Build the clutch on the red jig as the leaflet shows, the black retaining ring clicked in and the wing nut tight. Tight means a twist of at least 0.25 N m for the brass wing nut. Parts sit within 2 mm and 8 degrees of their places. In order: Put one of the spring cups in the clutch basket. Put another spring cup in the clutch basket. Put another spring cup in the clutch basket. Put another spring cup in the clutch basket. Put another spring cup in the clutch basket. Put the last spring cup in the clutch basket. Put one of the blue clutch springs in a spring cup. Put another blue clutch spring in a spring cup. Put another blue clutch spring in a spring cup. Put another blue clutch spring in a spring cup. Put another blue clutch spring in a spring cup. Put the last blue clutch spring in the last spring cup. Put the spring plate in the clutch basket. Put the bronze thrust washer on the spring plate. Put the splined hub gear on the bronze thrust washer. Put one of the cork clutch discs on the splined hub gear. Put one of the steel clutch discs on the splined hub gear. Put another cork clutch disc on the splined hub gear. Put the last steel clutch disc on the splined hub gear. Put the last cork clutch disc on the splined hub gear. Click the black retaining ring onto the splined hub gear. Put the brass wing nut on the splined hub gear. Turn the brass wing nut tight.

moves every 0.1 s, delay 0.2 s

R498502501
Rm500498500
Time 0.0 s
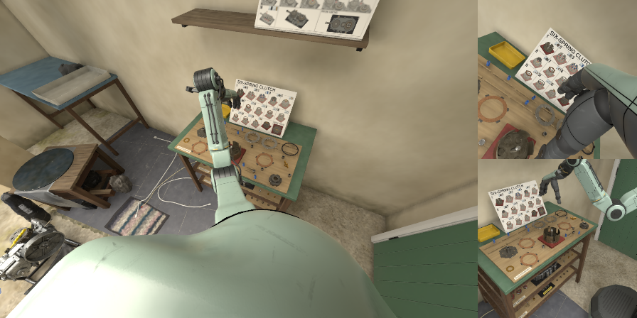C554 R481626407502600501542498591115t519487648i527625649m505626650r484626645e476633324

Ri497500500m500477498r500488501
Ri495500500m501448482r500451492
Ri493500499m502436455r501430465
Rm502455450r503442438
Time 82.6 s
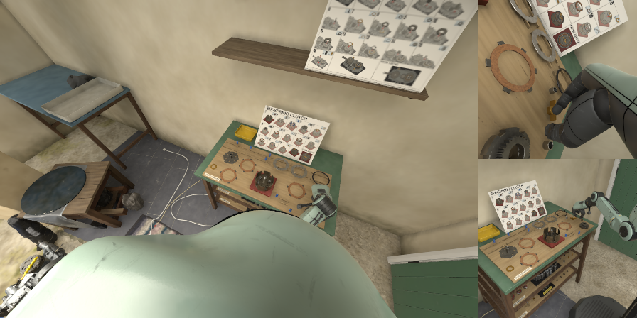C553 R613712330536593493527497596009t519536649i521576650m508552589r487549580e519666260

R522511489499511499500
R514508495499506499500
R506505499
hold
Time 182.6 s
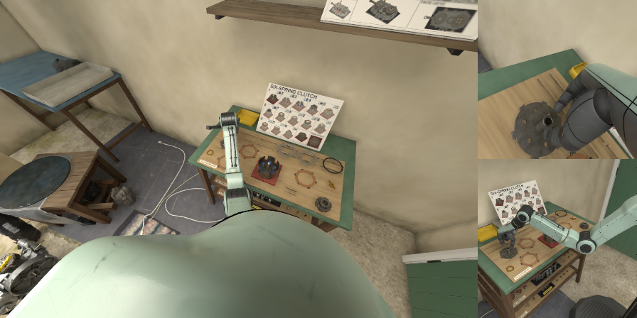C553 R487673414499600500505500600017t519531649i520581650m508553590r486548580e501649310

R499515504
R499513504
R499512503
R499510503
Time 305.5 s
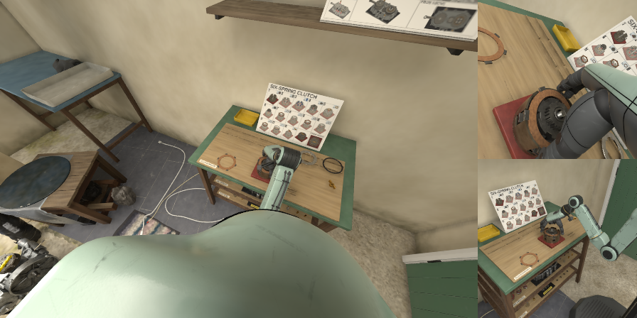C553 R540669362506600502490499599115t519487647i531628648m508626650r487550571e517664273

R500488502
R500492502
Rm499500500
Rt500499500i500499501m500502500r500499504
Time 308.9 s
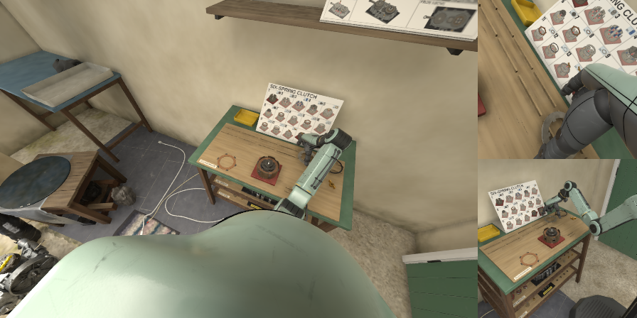C553 R590670381500600499491501600081t520488648i520625649m508552590r487548580e546647297

R518515510
R509510507
R504505504500501500500
hold
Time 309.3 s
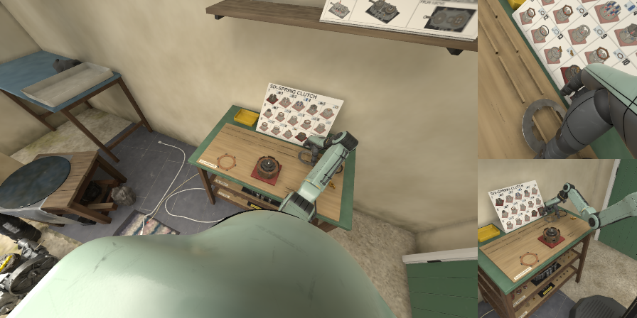C553 R601677385500600499492501600081t520488648i520625649m508552590r487548580e552642300

R501502503
R501503504
R501508504
R501513503500501500500
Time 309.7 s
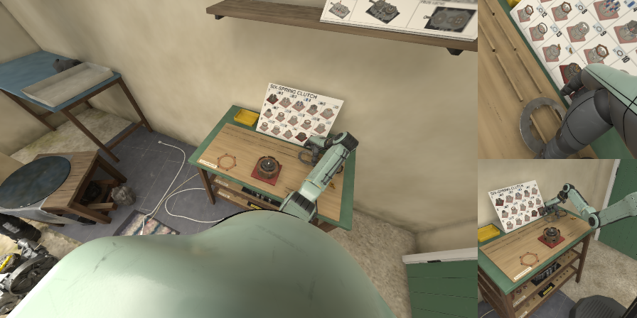C553 R602678385500600499493501600081t520488648i520625649m508552590r487548580e553642300

R501515503
R501513503
R501510504
R502508504
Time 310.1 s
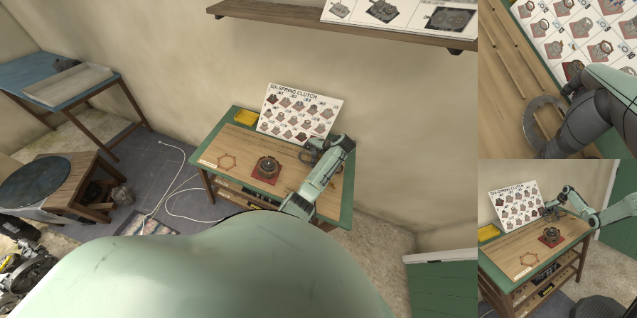C553 R601681385500600499493501600081t520488648i520625649m508552590r487548580e552643300

R502506503
hold
hold
hold
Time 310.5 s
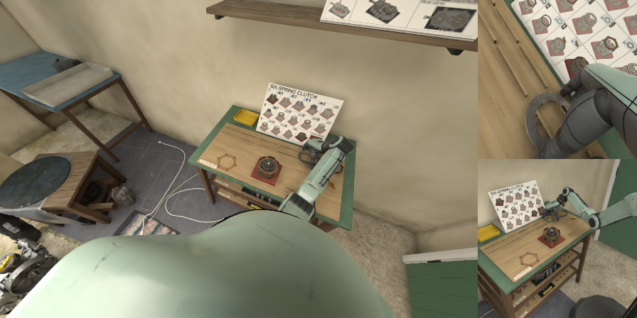C553 R601685385500600499493501600081t520488648i520625649m508552590r487548580e552643300

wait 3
R502503504
hold
hold
R502502503
hold
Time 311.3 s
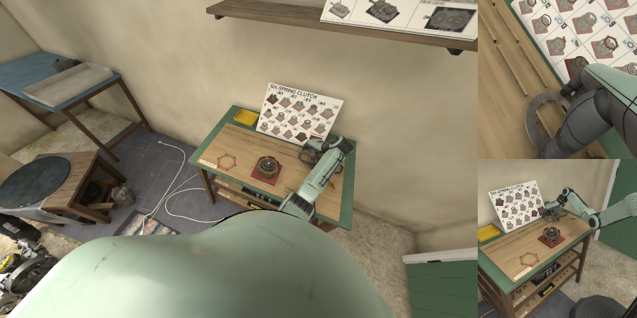C553 R602685386500600499493501600081t520488648i520625649m508552590r487548580e552643300

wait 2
Rt500503501i500497501
Rt500507501i500494502
Rt500509500i500491501
Rt499510500i499489501
Rt500501500i500499500
Rt500504502i500496502m500500497r500500497
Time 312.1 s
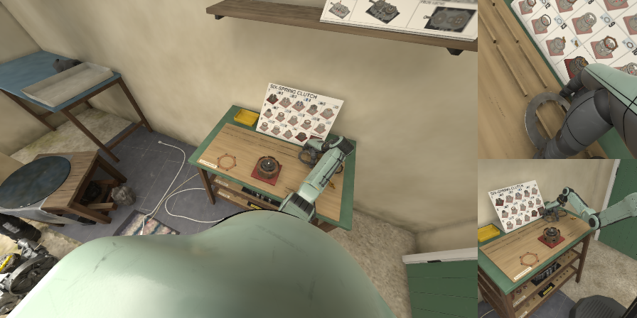C553 R602685386500600500493500600071t520495649i520619650m508552590r487548580e552643300

Rm500499496r500500496
R502503503500500500500t500507501i500493501m500500496
Rm500500496r500500497
Rm500500496r500500497
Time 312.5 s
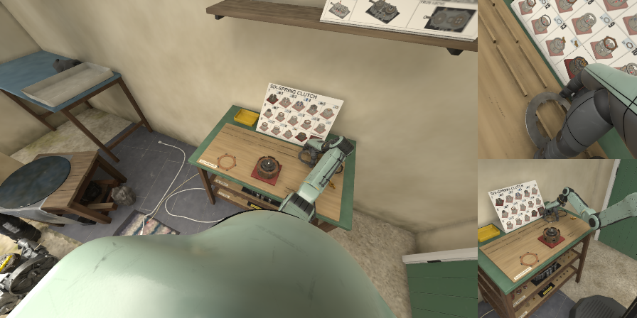C553 R602684386500600500493500600070t520496649i520618651m508552587r487548577e552643300

Rm500500496r500500497
Rm500500496r500501497
hold
Rm500501497r500501498
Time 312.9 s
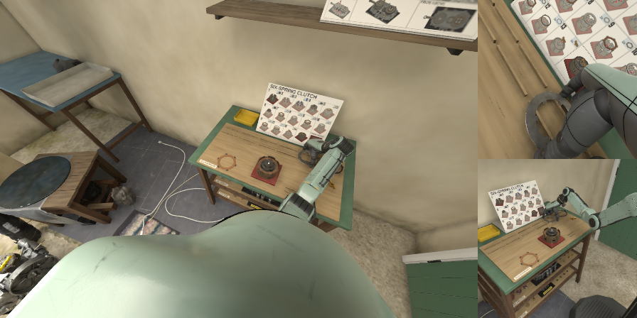C553 R602685386500600500493500600069t520497649i520617650m508552582r487548573e552643300

hold
R500501503r500501498
R498496502
R495491501
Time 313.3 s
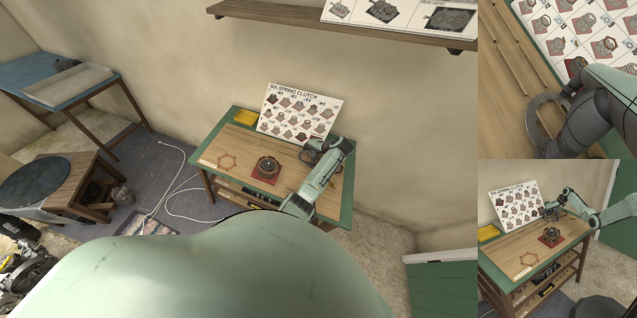C553 R602684385500600500493500600069t520497649i519617650m508553578r487550570e552643299

R490487499
R484486497
R478486495
R473486493
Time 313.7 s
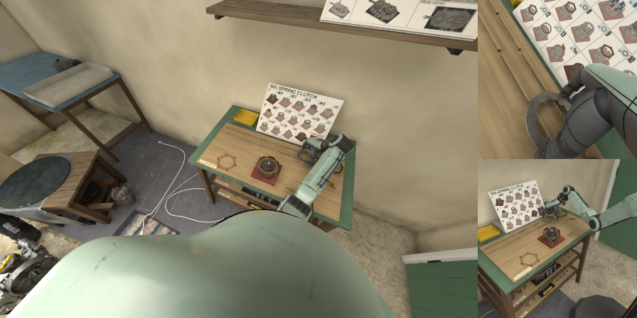C553 R598679384500600500493500600069t520497649i519617650m508553578r487551569e550645299

R468485490
R463483488
R459482487
R456482487
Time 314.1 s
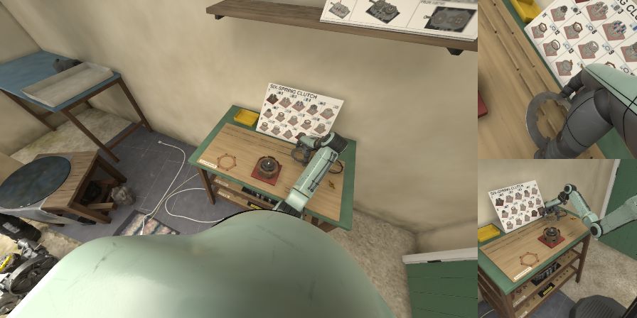C553 R584671379501600500494500600069t520497649i519617650m508553578r487551569e543650295

R454483486
R453485485499499501500
R453487485
R456494486
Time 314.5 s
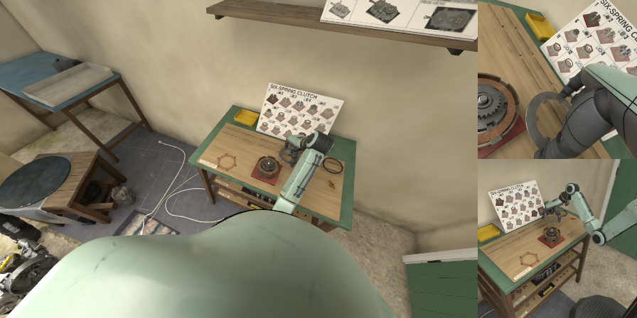C553 R564663372501600501493499600069t520497649i519617650m508553578r487551569e534656289

R460505488
R467512491
R476514494
R486511497
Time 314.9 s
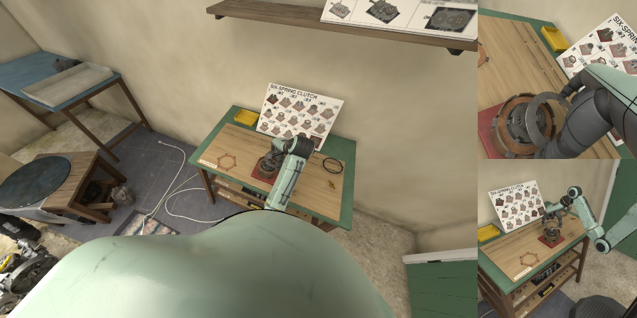C553 R546661365501600500493500600069t520497649i519617650m508553578r487551569e524661283

hold
hold
hold
hold
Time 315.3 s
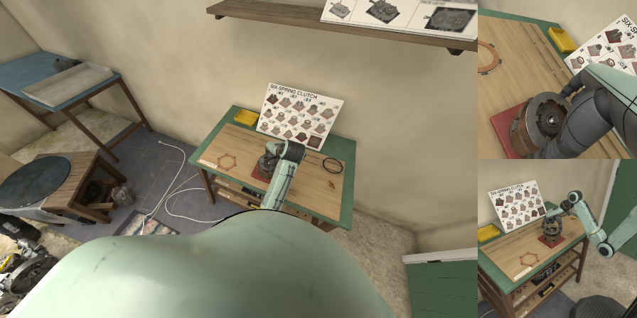C553 R540664363500600500493500600069t520497649i519617650m508553578r487551569e520663278

R500507502
R500511501
R500512501
R500511502
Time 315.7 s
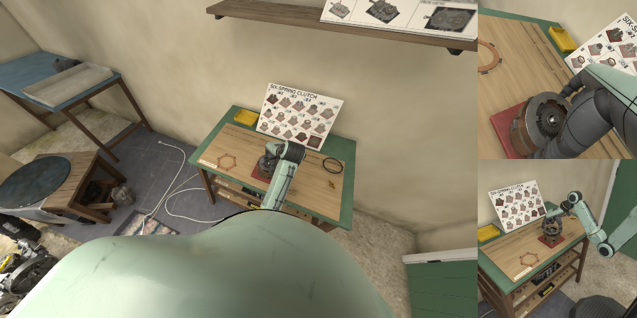C553 R540666363500600500493500600069t520497649i519617650m508553578r487551569e520663278

R500510502
R500508502
hold
hold
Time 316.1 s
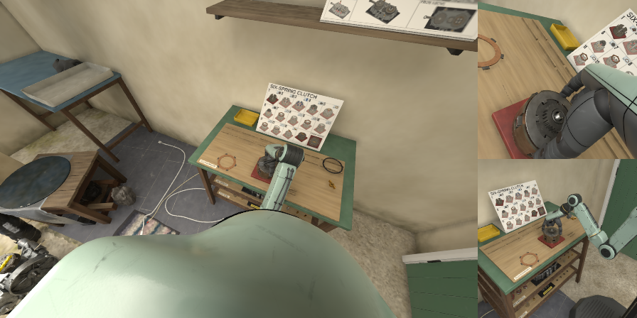C553 R540670363500600500493500600069t520496649i519617650m508553578r487551569e519664275

hold
Rt499505501i500495501
Rt500502500i500498500
Rt500499500i500501500
hold
Rt500499500i500501500
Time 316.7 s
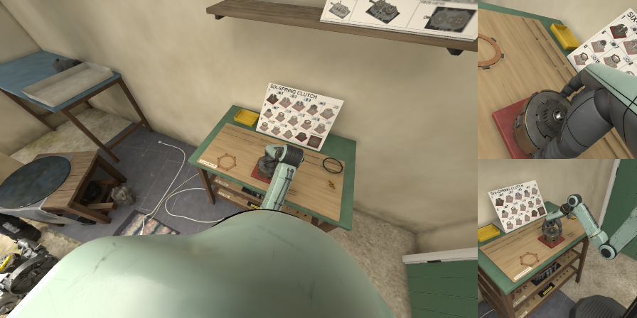C553 R540670363500600500493500600070t520496649i519617650m508553578r487551569e518664275

Rt500499500i500501500
Rt500497500i500503499
Rt500492498i500507498m500499503r500499503
Ri500507498m500500507r500499506
Rt500496499i500504499m500500507r500499507
